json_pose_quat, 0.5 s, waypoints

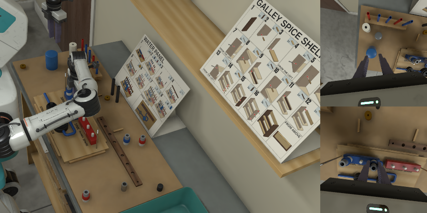R 434 63 87, 0 0 -100, 1 -100 0, 28. L 452 414 202, 0 0 -100, 30 -95 0, 40. Base. Camera -77 -1211 1452, 44 57 -69, 87 -48 15
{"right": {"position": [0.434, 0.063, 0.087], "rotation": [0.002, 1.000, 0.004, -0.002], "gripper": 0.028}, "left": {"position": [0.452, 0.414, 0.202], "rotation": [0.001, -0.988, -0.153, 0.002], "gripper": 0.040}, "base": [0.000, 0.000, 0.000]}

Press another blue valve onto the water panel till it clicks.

{"right": {"position": [0.434, 0.063, 0.088], "rotation": [0.000, 1.000, 0.000, 0.000], "gripper": 0.040}, "left": {"position": [0.451, 0.413, 0.203]}}
